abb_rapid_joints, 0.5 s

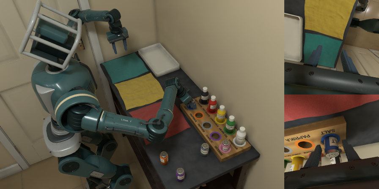R joints 70 31 -80 86 -132 71 -123, 606 -143 858, 49 0 -87, -1 100 -1, 56. L joints 107 61 -86 119 -74 102 -30, 373 246 1056, 1 -1 -100, -100 -1 -1, 50. Torso joints 369. Base. Camera 89 -1001 1897, 21 69 -69, 92 -38 -11
T_ROB_R: MoveAbsJ [70.1,31.2,-80.0,86.1,-131.6,71.3,-122.8], vmax, fine, tool0;
T_ROB_R: g_MoveTo 56.0;
T_ROB_L: MoveAbsJ [107.3,61.3,-86.2,119.4,-73.6,101.5,-29.5], vmax, fine, tool0;
T_ROB_L: g_MoveTo 50.4;
Set_torso [369.1];
Set_base [0.0,0.0,0.0];

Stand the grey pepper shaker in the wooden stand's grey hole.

T_ROB_R: MoveAbsJ [73.1,34.1,-78.6,93.7,-129.1,77.0,-120.7], vmax, fine, tool0;
Set_base [0.1,0.0,0.0];
